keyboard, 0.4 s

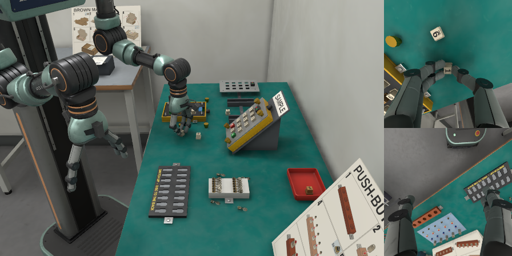R -240 477 596, 0 100 0, 59 0 81, 126, tips 0 -75 146, 12 74 147, -12 74 147. L -68 652 1017, 0 100 0, -58 0 -82, 11, tips 0 14 145, 12 -13 147, -12 -14 147. Base. Camera 679, -2 54 84, 100 4 0

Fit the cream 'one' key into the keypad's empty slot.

L> r26 s1 e2 x11
